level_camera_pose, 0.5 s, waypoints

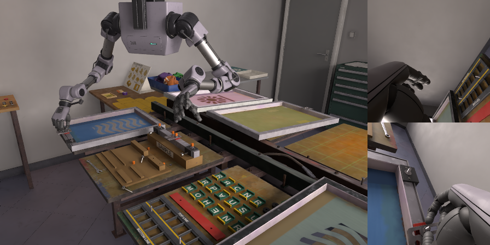R -663 627 1472, 0 100 0, -17 0 -99, 3, tips 15 33 108, 22 59 109, 5 43 74, -11 40 65, -27 38 59. L 18 386 1028, 29 74 -61, 71 26 65, 96, tips 15 12 123, 26 -105 124, 5 -106 125, -16 -106 122, -40 -102 103. Base. Camera 668, 0 36 93, 100 0 0
R334657618500600500483500401003t500500500i500500500m500500500r500500500l500500500 L505596507529574439571526565096t500500500i500500500m500500500r500500500l500500500 B500500500

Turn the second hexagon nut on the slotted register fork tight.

R334657618500600500483500401000t501505500i499495500 B500501500
